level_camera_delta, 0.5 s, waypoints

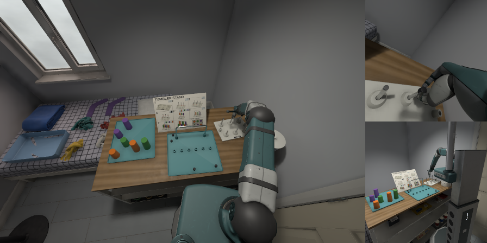R 419 843 700, 0 100 0, 33 0 94, 5, tips 16 32 124, 16 59 125, 6 44 72. Base. Camera 959, 0 79 61, 100 0 0

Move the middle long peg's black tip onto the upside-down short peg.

R530470480500500500495t500510498i501490497m500500494 B500500500
